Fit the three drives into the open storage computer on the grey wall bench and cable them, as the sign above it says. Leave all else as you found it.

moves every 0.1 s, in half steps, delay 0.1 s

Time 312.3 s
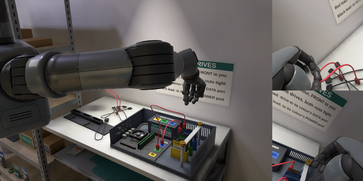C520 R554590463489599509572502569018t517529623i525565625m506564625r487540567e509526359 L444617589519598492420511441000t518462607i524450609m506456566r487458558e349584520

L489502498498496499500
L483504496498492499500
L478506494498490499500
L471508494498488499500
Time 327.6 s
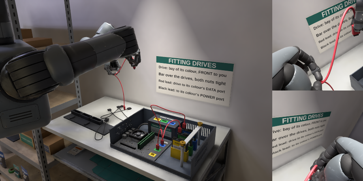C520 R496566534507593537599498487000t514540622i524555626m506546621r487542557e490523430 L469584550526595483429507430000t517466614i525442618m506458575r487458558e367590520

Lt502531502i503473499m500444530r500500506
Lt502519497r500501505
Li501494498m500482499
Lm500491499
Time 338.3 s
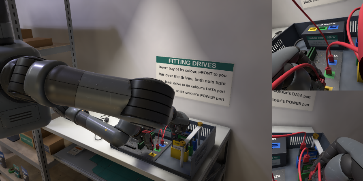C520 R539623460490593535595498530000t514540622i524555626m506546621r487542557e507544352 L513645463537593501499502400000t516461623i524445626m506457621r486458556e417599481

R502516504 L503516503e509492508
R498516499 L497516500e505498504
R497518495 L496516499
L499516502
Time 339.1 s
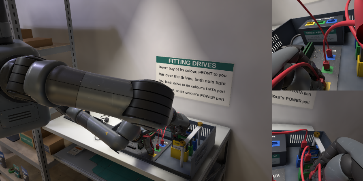C520 R540625461491594534595498530000t514540622i524555626m506546621r487542557e508546355 L514650463537593501498501400000t516460622i524445626m506457621r486458556e419597482

R501510498
R503504500
R504504498
R505504497
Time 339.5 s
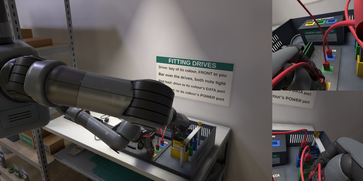C520 R540625461491594534595499530000t514540622i524555626m506546621r487542557e508546355 L514650463537593500498501400000t516460622i524445626m506457621r486458556e419597482

L500508500500500503500
hold
R499504502
R495504503
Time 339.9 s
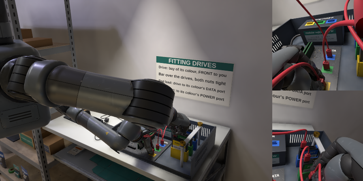C520 R540625461491594534595499530000t514540622i524555626m506546621r487542557e508546355 L514650463536593501498502400000t516460622i524445626m506457621r486458556e419597482

hold
hold
R500506500
R501508498
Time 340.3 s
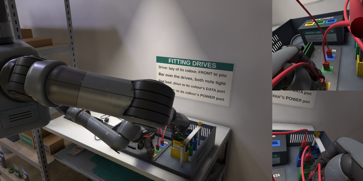C520 R539625461491594533595499530000t514540622i524555626m506546621r487542557e508546355 L514650463536593501498502400000t516460622i524445626m506457621r486458556e419597482

R501512498
R501518498
hold
R500518497
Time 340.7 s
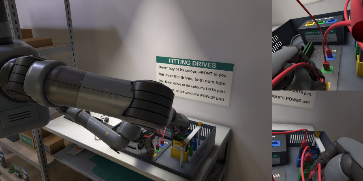C520 R539625461491594534595498530000t514540622i524555626m506546621r487542557e508546355 L514650463536593501498502400000t516460622i524445626m506457621r486458556e419597482

hold
hold
R500510500 L498512499499494502500
R500502500 L498516499499490502500e508496494
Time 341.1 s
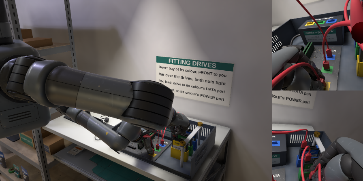C520 R539625461491594534595498530000t514540622i524555626m506546621r487542557e508546355 L514650463536593501498502400000t516460622i524445626m506457621r486458556e419597482

R502494501 L497520500500500503500e508492512
R502488501 L496526502500512503500e499496523
L496528502
L494530500497498503500
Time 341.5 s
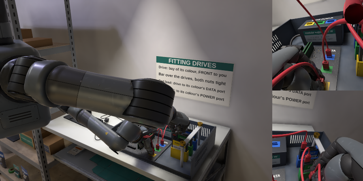C520 R539624461491594533595499530000t514540622i524555626m506546621r487542557e508545355 L514650463537593501496502400000t516460622i524444626m506457621r486458556e420596484

R504502501 L494532500
hold
hold
hold
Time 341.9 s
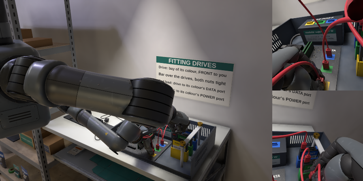C520 R539624461491594533595499530000t514540622i524555626m506546621r487542557e508545355 L514650463538593501498502400000t516460622i524444626m506457621r486458556e420596484

hold
hold
R506504502
hold
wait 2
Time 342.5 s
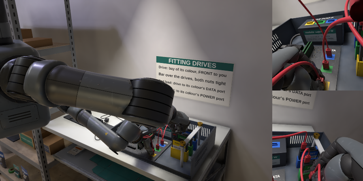C520 R539624461491594533595499530000t514540622i524555626m506546621r487542557e508545355 L514650463538593501498502400000t516460622i524444626m506457621r486458556e420596484

L496518502
L499508502
L500500503
L500494503
R500500500 L500494503i497531485m500512491
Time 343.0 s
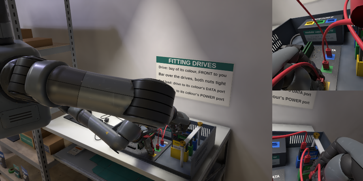C520 R540624461491594533595499530000t514540622i524555626m506546621r487542557e508545355 L514650463536593500498501400000t516460622i524444626m506457621r486458556e420596484

hold
R499500502
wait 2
L499500502
L499502502
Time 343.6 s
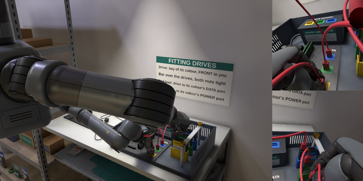C520 R540624461490594533595499530000t514540622i524555626m506546621r487542557e508545355 L514650463536593500498501400000t516460622i524444626m506457620r486458556e420596484

R498500499 L500502500
hold
hold
hold
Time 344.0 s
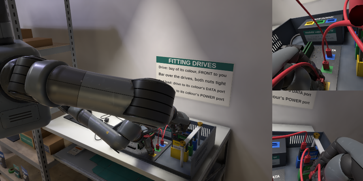C520 R540624461491594533595499530000t514540622i524555626m506546621r487542557e508545355 L514650463536593500498501400000t516460622i524444626m506457620r486458556e420596484

R502502501493502505500
R500504503489504509500
R499508504492504506500
R500514500
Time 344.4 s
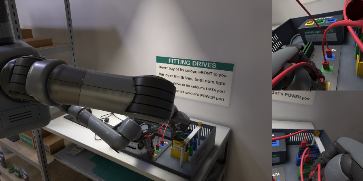C520 R540624461487595529596504528000t514540622i524555626m506546621r487542557e509544357 L514650463536593500498501400000t516460622i524444626m506457620r486458556e420596484

R498516499
R497518497e502502507
R498520499e502500507
Re500506503
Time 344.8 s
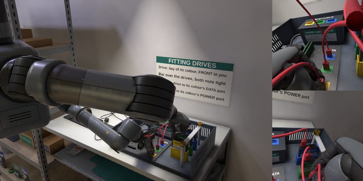C520 R540625461488595529596504528000t514540622i524555626m506546621r487542557e509544358 L514650463536593501498501400000t516460622i524444626m506457620r486458556e420596484

hold
hold
R500512497
R500506500 L500502503
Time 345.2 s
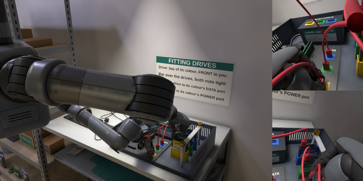C520 R540625461488595529596504528000t514540622i524555626m506546621r487542557e509544358 L514650463536593501498501400000t516460622i524444626m506457620r486458556e420596484

R504506498
hold
R503506497
hold
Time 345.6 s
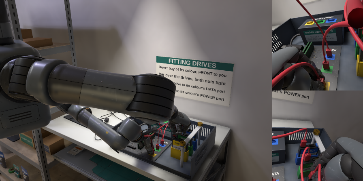C520 R540625461487595529596504528000t514540622i524555626m506546621r487542557e509544358 L514650463536593500498501400000t516460622i524444626m506457620r486458556e420596484

R497506500
R495506503
R495506503
hold
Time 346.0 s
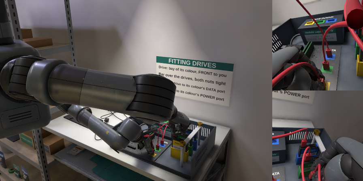C520 R540625461488595529596504527000t514540622i524555626m506546621r487542557e509544358 L514650463536593500498501400000t516460622i524444626m506457620r486458556e420596484

R499508502
R501510498
R500514497
R498518499
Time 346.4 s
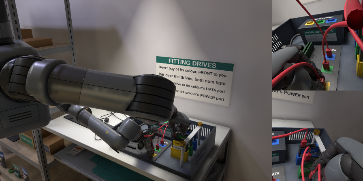C520 R540625461488595529596504528000t514540622i524555626m506546621r487542557e509544358 L514650463536593500498501400000t516460622i524444626m506458620r486458556e420596484

R498520499
hold
hold
R501510498
R504504498
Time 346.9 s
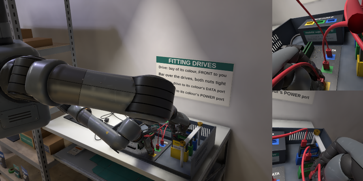C520 R540625461488595529596504528000t514540622i524555626m506546621r487542557e509544358 L514650463536593500498501400000t516460622i524444626m506457620r486458556e420596484

R504496498
R503490497
R502488501
R502494501
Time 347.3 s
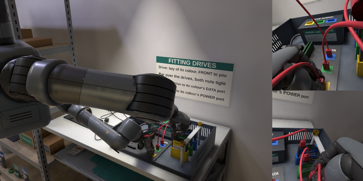C520 R540624461487595529596505527000t514540622i524555626m506546621r487542557e509543357 L514650463536593500498501400000t516460622i524444626m506457620r486458556e420596484

hold
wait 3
R497500500
R496500499
hold
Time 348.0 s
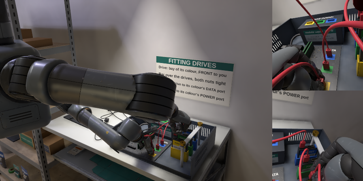C520 R540624461487595529596504527000t514540622i524555626m506546621r487542557e509543357 L514650463536593500498501400000t516460622i524444626m506458620r486458556e420596484

hold
hold
R502502501505496494500
R500506500511494491500
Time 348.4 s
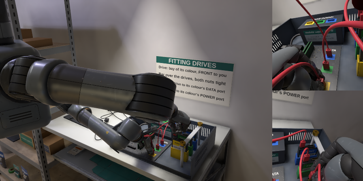C520 R540624461488595529596504528000t514540622i524555626m506546621r487542557e509543357 L514650463536593500498501400000t516460622i524444626m506458620r486458556e420596484

R498512499508496494500 L500502500
R500514500
R499514502
R497518500
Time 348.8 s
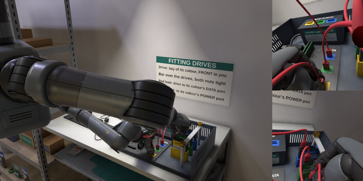C520 R540625461491594533595498530000t514540622i524555626m506546621r487542557e508546355 L514650463536593500498501400000t516460622i524444626m506457620r486458556e420596484

hold
hold
R499518502 L500502503
hold
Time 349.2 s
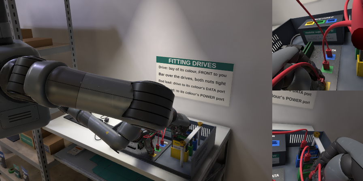C520 R540626461492594534595498530000t514540622i524555626m506546621r487542557e508546355 L514650463536593501498501400000t516460622i524444626m506457620r486458556e420596484

R499516502
R499510502
R500504503
R502504501e502492501
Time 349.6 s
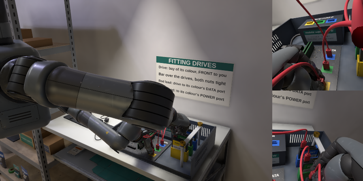C520 R540625461491594533595498530000t514540622i524555626m506546621r487542557e508546355 L514650463536593500498501400000t516460622i524444626m506458620r486458556e420596484

R503504500
R504504498
L502502501
R499504502
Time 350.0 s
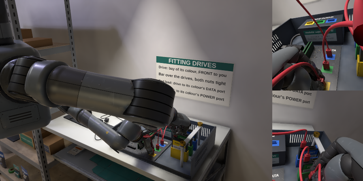C520 R540625461491594533595499531000t514540622i524555626m506546621r487542557e508545355 L514650463536593500498501400000t516460622i524444626m506458620r486458556e420596484

R493506505
hold
hold
R500506500
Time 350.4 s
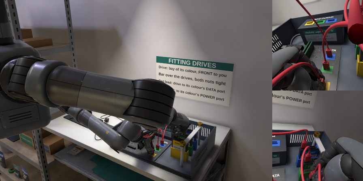C520 R540625461491594533595498530000t514540622i524555626m506546621r487542557e508546355 L514650463536593500498501400000t516460622i524444626m506458620r486458556e420596484

R501508498
R501512498
R500518497
hold
hold
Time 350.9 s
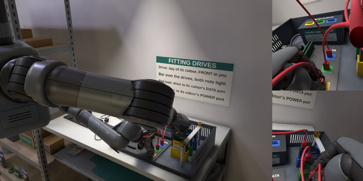C520 R540626461491594534595498531000t514540622i524555626m506546621r487542557e508546355 L514650463536593500498501400000t516460622i524444626m506458620r486458556e420596484

hold
R500510500
R500502500
R502494501
R502488501
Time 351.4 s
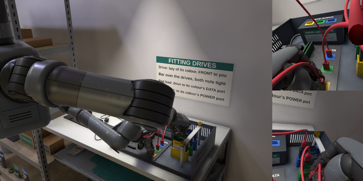C520 R540625461491594533595499530000t514541622i524555626m506546621r487542557e508546355 L514650463536593500498501400000t516460622i524444626m506458620r486458556e420596484

hold
R499496502
hold
hold
R500502500493502505500
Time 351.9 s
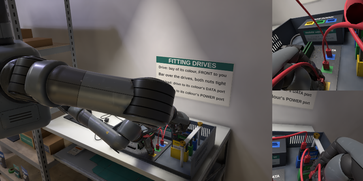C520 R540624461491594533595499530000t514541622i524555626m506546621r487542557e508545355 L514650463536593500498501400000t516460622i524444626m506458620r486458556e420596484

R500506500488506508500
R500510503491504508500
R500512503
R500514500
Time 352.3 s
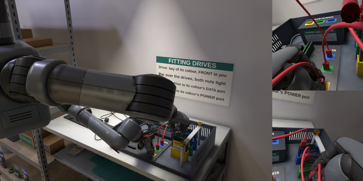C520 R539625461487595528596505528000t514541622i524555626m506546621r487542557e509544357 L514650463536593500498501400000t516460622i524444626m506458620r486458556e420596484

R498518499
R498518499
hold
hold
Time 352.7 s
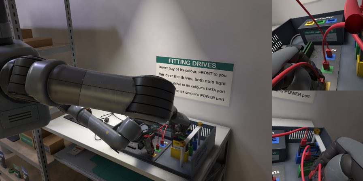C520 R540626461487595528596504528000t514541622i524555626m506546621r487542557e509544358 L514650463536593500498501400000t516460622i524444626m506458620r486458556e420596484

R500510500
R500504503
R502504501e502494504 L500502503
R504504498 L502502501
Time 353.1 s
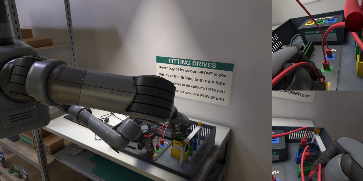C520 R540626461487595528596505528000t514541622i524555626m506546621r487542557e509544358 L514650463536593500498501400000t516460622i524444626m506458620r486458556e420596484

hold
R501504498
R499504502
R495504503
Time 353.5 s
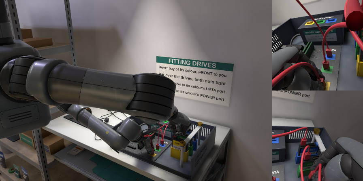C520 R540626461487595528596505528000t514541622i524555626m506546621r487542557e509543358 L514650463536593500498501400000t516460622i524444626m506458620r486458556e420596484

R495504503
hold
R499506502
R500508500
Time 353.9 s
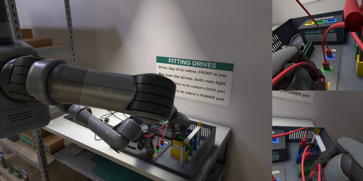C520 R539626461487595528596505528000t514541622i524555626m506546621r487542557e509543358 L514650463536593500498501400000t516460622i524444626m506458620r486458556e420596484

R500512500
R498516499
hold
hold
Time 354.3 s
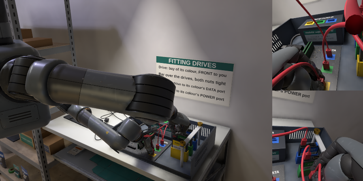C520 R540626461488595528596504528000t514541622i524555626m506546621r487542557e509544358 L514650463536593501498501400000t516460622i524444626m506458620r486458556e420596484

R498518499499496502500
R498522499499492502500
R496526499499502502500
R496530499499512502500
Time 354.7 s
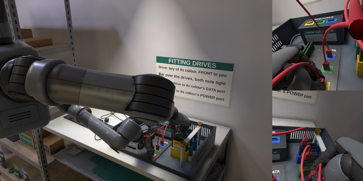C520 R540626461487595528595504531000t514541622i524555626m506546621r487542557e509544357 L514650463536593501498501400000t516460622i524444626m506458620r486458556e420596484

R496532499
R497532497499500502500
R497532497497496503500
hold
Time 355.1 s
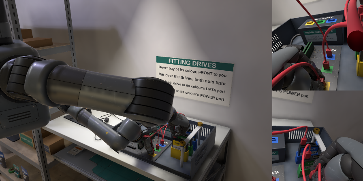C520 R539627461489595529596503527000t514541622i524555626m506546620r487542557e509545358 L514650463536593501498501400000t516460622i524444626m506458620r486458556e420596484

R496532499 L500502503
hold
hold
R497520500
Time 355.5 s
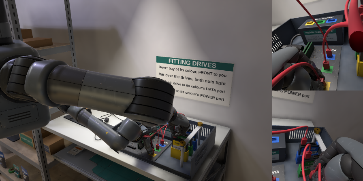C520 R539627461488595529596503528000t514541622i524555626m506546620r487542557e509545358 L514650463536593501498501400000t516460622i524444626m506458620r486458556e420596484

R499510502
R500502503
R500494503
R502494501 L502502501
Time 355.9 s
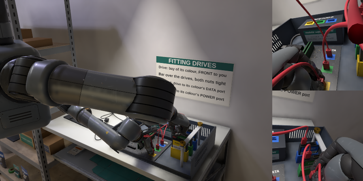C520 R539627461487595528596505528000t514541622i524555626m506546621r487542557e509545358 L514650463536593500498501400000t516460622i524444626m506458620r486458556e420596484

hold
hold
R502496501t509538478i498470486r500501500
R502500501t507528486i498479491m500495496r500500502 Lt505471485i498521491m500504496r500500502
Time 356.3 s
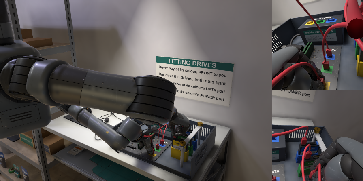C520 R539627461487595528596505528000t514541622i524555626m506546621r487542557e509545358 L514650463536593500498501400000t516460622i524444626m506458620r486458556e420596484

Rt504507497i500496497m500508501r500499505 Lt502493497i500505497m500489502r500502506
R503498500t502490501i501509499m500517504r500498509 L497500503t501509501i501492499m500479504r500501507
R511484494t502487502i501509498m500517504r500498507e501482498 L489486509t501512501i501489499m500480504r500500507
R519468487t502486502i501509498m500513504r500499505 L479466519502502501500t501514502i501491498r500501505
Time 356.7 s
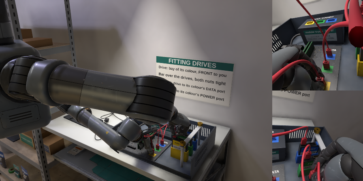C520 R540626461487595528596505528005t516537622i525560625m506556623r487541564e509545358 L514650463536593500498501400004t516463622i525440626m506444623r487459562e420596484

R517452483497492497500t501493501i500505499m500505501 L468454525502510507500t500507501i500496499
R514442483495484496500t500499500i500501500 L460450528502518513500t500502500i500501499r500501502e474496557
R512436486494476495500i500498501 L457450532506524518500t500499500i500502500e475490563
R508434488491472495500 L456452533506528521500e475486563
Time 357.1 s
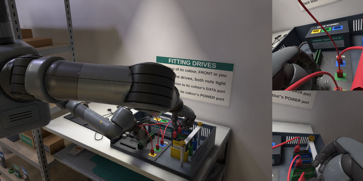C520 R544615457487596525594503535021t517528624i525566624m506565625r487540567e508537354 L506640469530595499489503401021t517472624i525434624m506435624r487460566e415596493

R506432490490468494500i500499500 L456452536507530522500
R505432491490468494500 L457452534507530522500
R505434491491468492500 L456452533506530524500
R505436491492470493500 L456452533506532524500
